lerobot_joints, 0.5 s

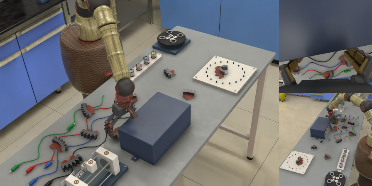R joints 15 49 21 64 -9 57 161, 675 -203 49, -22 -7 -97, 17 -98 4, 132. Torso joints 403. Base. Camera 1888 -787 1304, -68 40 -62, 55 83 -7
{"j1.pos": 14.7, "j2.pos": 48.7, "j3.pos": 21.0, "j4.pos": 64.1, "j5.pos": -8.5, "j6.pos": 57.3, "j7.pos": 161.0, "grip.pos": 100, "t1.pos": 402.9, "forward.pos": 0.0, "left.pos": 0.0, "turn_left.pos": 0.0}

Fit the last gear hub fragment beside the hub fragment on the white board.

{"j1.pos": 14.6, "j2.pos": 51.8, "j3.pos": 21.1, "j4.pos": 62.2, "j5.pos": -9.4, "j6.pos": 57.1, "j7.pos": 161.9, "grip.pos": 100, "t1.pos": 403.0, "forward.pos": 0.1, "left.pos": 0.1, "turn_left.pos": 0.0}
